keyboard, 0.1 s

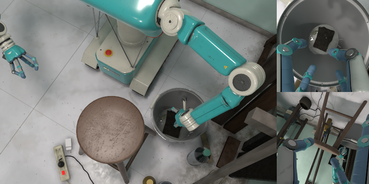R -478 1099 466, 53 56 -64, 84 -21 50, 50, tips 0 -31 123, 94 0 110, 0 32 123, -92 0 112. L 204 1261 302, -1 96 28, 66 -20 72, 40, tips 0 24 123, 48 0 123, 0 -29 124, -48 0 123. Camera 1586, 0 95 32, 100 0 0

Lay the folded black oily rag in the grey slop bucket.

L> d1 r3 s1 x1
